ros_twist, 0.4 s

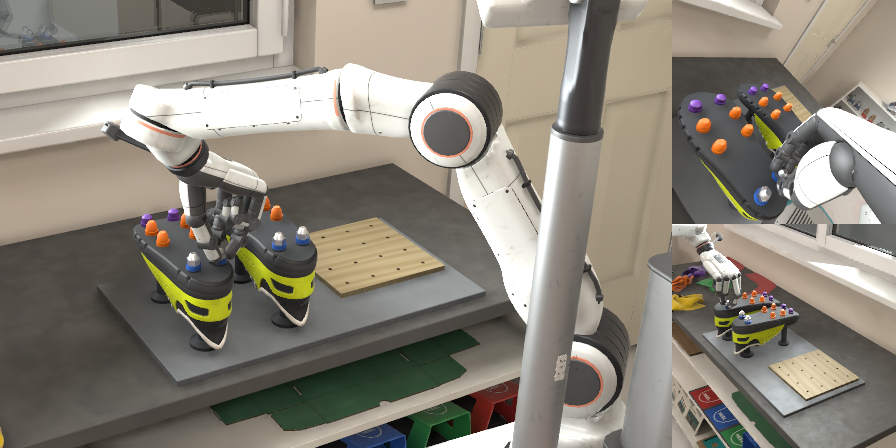R 564 315 183, 1 0 -100, 43 -90 0, 4, tips 11 55 175, 34 75 176, 9 87 178, -14 61 79, -31 59 72. Base. Camera -889 861 981, 80 -41 -44, -44 -89 4

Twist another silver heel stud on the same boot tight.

twist: {linear: {x: 0.000, y: -0.001, z: -0.001}, angular: {x: 0.01, y: 0.00, z: 0.29}}
gripper: {position: 0.013}
thumb: {thumb_x: -0.004, thumb_y: -0.025, thumb_z: 0.003}
index: {index_x: 0.004, index_y: 0.015, index_z: 0.002}
middle: {middle_x: 0.000, middle_y: 0.017, middle_z: 0.003}
ring: {ring_x: 0.000, ring_y: 0.000, ring_z: 0.000}
little: {little_x: 0.000, little_y: 0.000, little_z: 0.000}
cmd_vel: {linear: {x: 0.000, y: 0.000}, angular: {z: 0.000}}
